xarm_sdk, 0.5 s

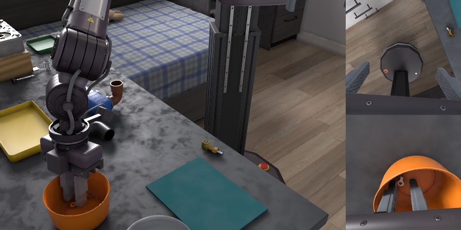R 625 -487 28, 14 -6 -99, 60 80 4, 20. L 443 15 328, 0 0 -100, 0 -100 0, 110. Camera 1155 -351 564, -82 8 -56, 10 99 0
right.set_servo_cartesian([625.5, -487.2, 27.7, 177.8, 8.7, 143.0])
right.set_gripper_position(158)
left.set_servo_cartesian([443.2, 14.6, 327.7, -179.8, 0.1, 0.0])
left.set_gripper_position(850)

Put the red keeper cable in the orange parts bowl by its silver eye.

right.set_servo_cartesian([625.2, -486.0, 38.2, 177.8, 8.7, 143.0])
right.set_gripper_position(142)
left.set_servo_cartesian([443.3, 14.7, 327.7, -179.9, 0.1, 0.0])
